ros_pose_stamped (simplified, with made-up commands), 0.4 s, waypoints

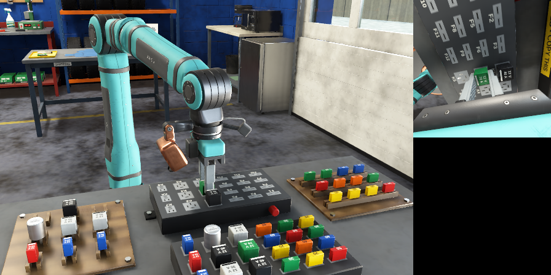R 539 179 53, 0 0 -100, 100 7 0, 27. Camera 1283 1 460, -91 22 -36, 23 97 0
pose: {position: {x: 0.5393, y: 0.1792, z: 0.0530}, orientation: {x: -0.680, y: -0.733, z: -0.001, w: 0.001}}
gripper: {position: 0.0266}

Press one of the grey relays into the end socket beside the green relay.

pose: {position: {x: 0.5401, y: 0.1777, z: 0.0620}, orientation: {x: -0.680, y: -0.733, z: 0.000, w: 0.001}}
gripper: {position: 0.0366}
